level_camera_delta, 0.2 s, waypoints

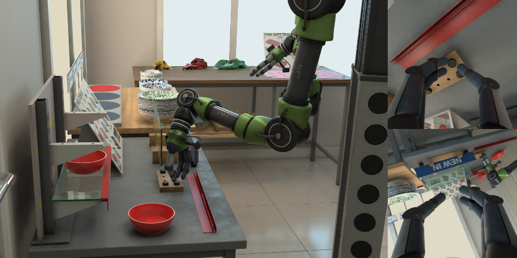R 255 327 1988, -74 53 -41, 29 -31 -91, 25, tips 0 -22 145, 12 21 146, -12 20 146. L -41 581 1487, 0 100 0, -53 0 -85, 18, tips 0 18 146, 12 -16 147, -12 -17 147. Base. Camera 591, 1 28 96, 100 -2 0

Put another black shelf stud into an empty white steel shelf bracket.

R500500500500500500501t500500500i500500500m500500500 L498507500500500500501t500500500i500500500m500500500 B500500500
